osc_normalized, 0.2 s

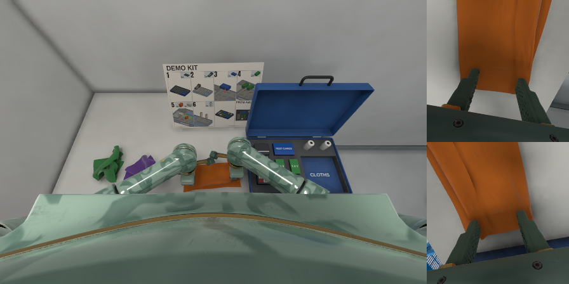R 300 -85 37, 0 -1 -100, 100 0 0, 52. L 276 92 37, -1 1 -100, -100 1 1, 52. Base. Head 0 63. Camera 85 0 734, 45 0 -89, 0 -100 0

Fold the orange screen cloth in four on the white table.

[0.049, 0.001, 0.039, 0.002, -0.014, 0.001, 0.14, 0.043, -0.003, 0.033, -0.001, -0.007, 0.001, 0.13, 0.000, 0.000, 0.000, 0.000, 0.000]
